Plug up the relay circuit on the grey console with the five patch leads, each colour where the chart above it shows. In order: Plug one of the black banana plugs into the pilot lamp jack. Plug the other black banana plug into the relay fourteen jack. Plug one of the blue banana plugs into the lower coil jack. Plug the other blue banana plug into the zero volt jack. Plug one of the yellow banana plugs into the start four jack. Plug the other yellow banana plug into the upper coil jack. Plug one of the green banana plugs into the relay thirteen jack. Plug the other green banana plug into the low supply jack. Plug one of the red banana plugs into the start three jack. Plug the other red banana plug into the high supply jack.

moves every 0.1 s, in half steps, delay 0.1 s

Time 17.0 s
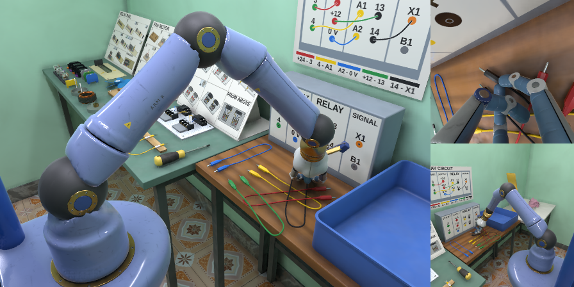C530 R560645446513586550477551417013t500528602i508499642m493499642e491539404

Rm516498491
hold
hold
hold
R500488500
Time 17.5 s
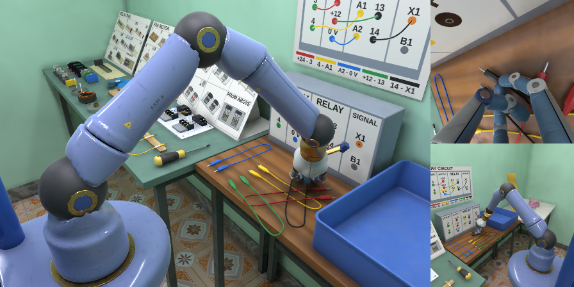C530 R560645446513586550477551417013t500528602i508499642m493499642e491539404

R500472500499500499500
R500446497496502498500
R500424492494506500500
R504410483494514502500
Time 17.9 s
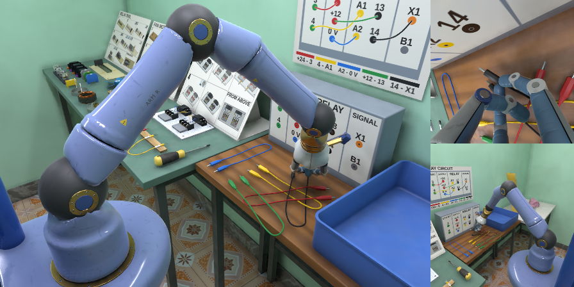C530 R561634445515587547476550417013t500528602i508499642m493499642e485534403

R504406475493524507500
R507412469492536509500
R511426464491546511500
R515442460491554511500
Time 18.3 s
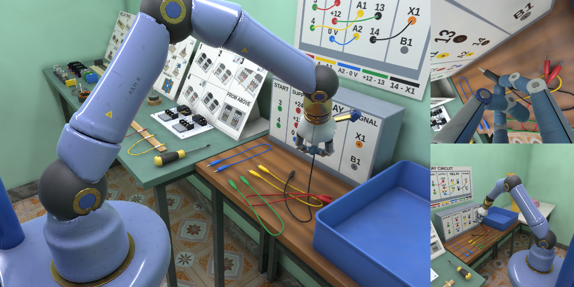C530 R562616438521590539453544423013t500528602i508499642m493499642e476527403

R519454459491558511500e472496522
R529470461493558507500
R537486467493554504500
R544506483493538501500
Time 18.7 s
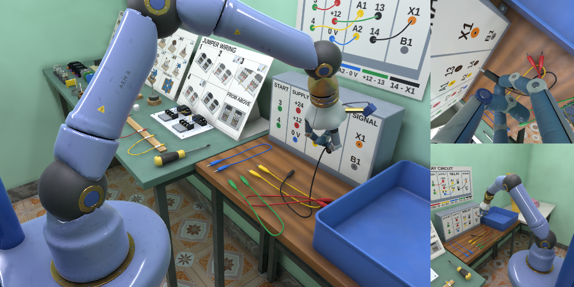C530 R568609429528593525424537447013t500528602i508499642m493499642e473527407

R547522498492520497500
R538522509
R522514510496502498500
R510506505
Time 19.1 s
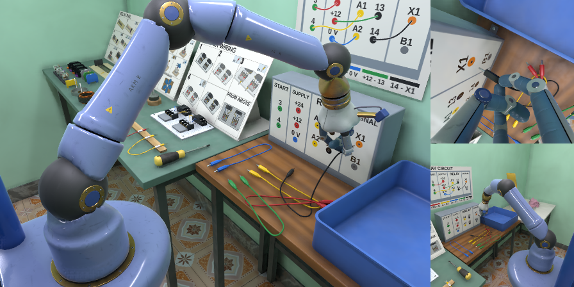C530 R575613430531593518419536453013t500528602i508499642m493499642e478534412

hold
hold
R500500500
R501500501
R505500503500498500500
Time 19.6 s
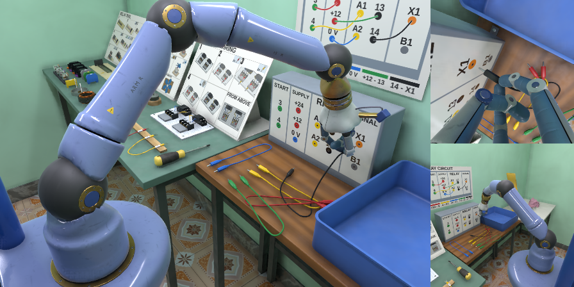C530 R576613430531593518420536453013t500528602i508499642m493499642e478534413

R511498506500496500500
R511498506
R509498508500498500500
R508498506
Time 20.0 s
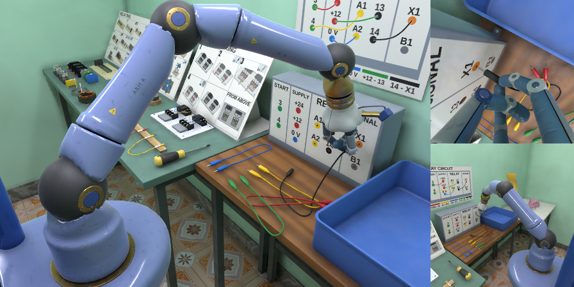C530 R578613431531593518420536451013t500528602i508499642m493499642e480536413

R510498505
R510498505
R509496508
R511496509
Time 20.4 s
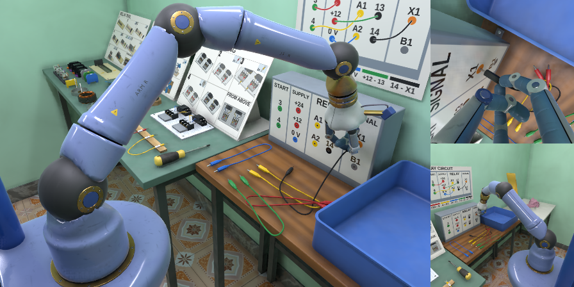C530 R580613432531594518420535451013t500528602i508500643m493501642e482537413

R511496509
R508498506
hold
hold
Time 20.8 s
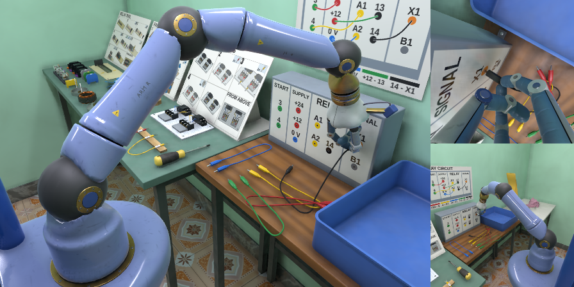C530 R581612433530594518420535451013t500528602i508502643m493502643e482538413

hold
R509498508
R515496511
R516496512
